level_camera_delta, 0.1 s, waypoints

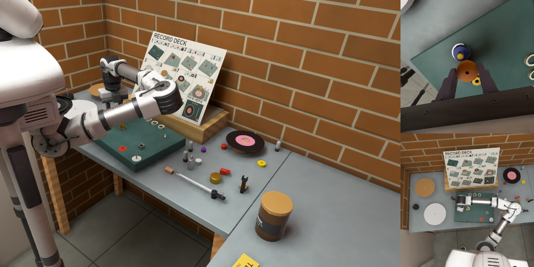R -321 616 1111, 0 100 1, 83 0 55, 38. Base. Camera 719, 4 52 85, 100 -8 0

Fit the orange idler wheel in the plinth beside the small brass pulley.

R501508500499500500490 B500500500
